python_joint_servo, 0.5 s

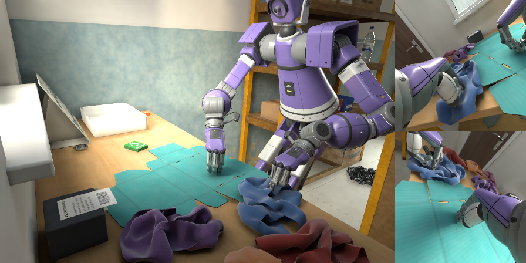R joints 75 -2 -53 65 38 -57 -8, 560 144 756, 2 3 -100, 58 82 4, 0, tips 13 47 122, 21 48 124, 4 49 124, -13 51 122. L joints 18 46 -7 112 6 -40 50, 498 328 758, 37 -3 -93, -92 -17 -36, 0, tips 21 -44 80, 17 -46 124, 6 -43 74, -10 -40 66. Torso joints 385. Base. Camera 1047 738 1155, -53 -78 -33, -83 55 2
right.servo_j([1.302, -0.039, -0.921, 1.132, 0.671, -1.003, -0.141])
right.gripper.move(0.000)
right.move_thumb(0.013, 0.047, 0.122)
right.move_index(0.021, 0.048, 0.124)
right.move_middle(0.004, 0.049, 0.124)
right.move_ring(-0.013, 0.051, 0.122)
left.servo_j([0.310, 0.803, -0.130, 1.957, 0.109, -0.694, 0.870])
left.gripper.move(0.000)
left.move_thumb(0.021, -0.044, 0.080)
left.move_index(0.017, -0.046, 0.124)
left.move_middle(0.006, -0.043, 0.074)
left.move_ring(-0.010, -0.040, 0.066)
torso.move(0.385)
base.move(0.000, 0.000, 0.000)

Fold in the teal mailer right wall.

right.servo_j([1.294, -0.047, -0.930, 1.086, 0.669, -0.986, -0.157])
right.move_thumb(0.019, 0.072, 0.109)
right.move_index(0.019, 0.033, 0.117)
right.move_middle(0.005, 0.042, 0.121)
left.servo_j([0.325, 0.834, -0.146, 1.971, 0.166, -0.754, 0.860])
left.move_thumb(0.022, -0.044, 0.081)
left.move_index(0.015, -0.055, 0.127)
left.move_ring(-0.010, -0.040, 0.067)
torso.move(0.384)
